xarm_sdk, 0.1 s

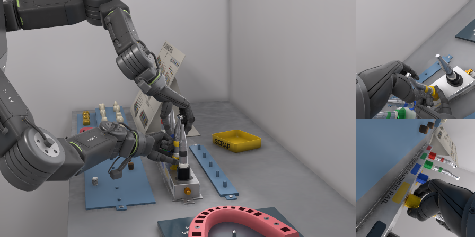R 543 -71 55, 88 -22 -41, 25 97 0, 22, tips 13 23 104, 19 59 105, 6 56 106, -8 34 49, -18 33 44. L 540 -70 132, -1 1 -100, -100 -6 1, 26, tips 13 -20 104, 18 -59 105, 4 -58 105, -11 -54 103, -24 -54 92. Base. Camera 329 -1433 514, 15 96 -25, 99 -16 -3
right.set_servo_cartesian([543.2, -71.1, 55.0, 179.8, 65.7, 165.6])
right.set_gripper_position(231)
right.move_thumb(12.7, 22.9, 103.8)
right.move_index(19.4, 59.1, 105.2)
right.move_middle(5.7, 55.7, 105.7)
right.move_ring(-8.1, 33.7, 48.8)
right.move_little(-17.8, 33.1, 43.9)
left.set_servo_cartesian([539.9, -70.2, 132.1, 179.5, 0.5, -86.7])
left.set_gripper_position(274)
left.move_thumb(13.1, -19.9, 104.4)
left.move_index(17.9, -59.3, 105.3)
left.move_middle(4.2, -57.6, 105.2)
left.move_ring(-10.8, -53.9, 102.7)
left.move_little(-23.8, -54.2, 92.1)
base.move(0.0, 0.0, 0.0)

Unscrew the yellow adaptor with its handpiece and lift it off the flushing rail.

right.set_servo_cartesian([541.8, -71.0, 55.2, 179.8, 65.6, 175.0])
right.set_gripper_position(75)
right.move_thumb(14.3, 41.5, 98.1)
right.move_index(18.2, 47.5, 102.2)
right.move_middle(5.1, 44.7, 101.3)
right.move_ring(-8.1, 34.8, 48.0)
right.move_little(-17.8, 34.1, 43.1)
left.set_servo_cartesian([538.7, -70.3, 133.2, 179.8, 0.0, -120.9])
left.set_gripper_position(320)
left.move_thumb(12.6, -18.2, 104.4)
left.move_index(18.0, -61.1, 105.5)
left.move_middle(3.2, -60.8, 105.2)
left.move_ring(-10.7, -60.6, 102.5)
left.move_little(-23.5, -61.0, 91.7)
base.move(-0.1, 0.1, 0.0)
